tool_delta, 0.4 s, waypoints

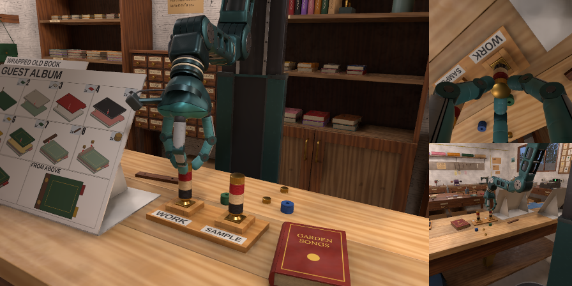R -49 213 620, 0 100 1, 14 -1 99, 21, tips 0 -18 152, 17 10 152, -16 9 153. Base. Camera 320, 1 27 96, 100 -3 0

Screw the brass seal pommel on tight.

R500500501500500471506t500497500i503502500m498501500 B500500500
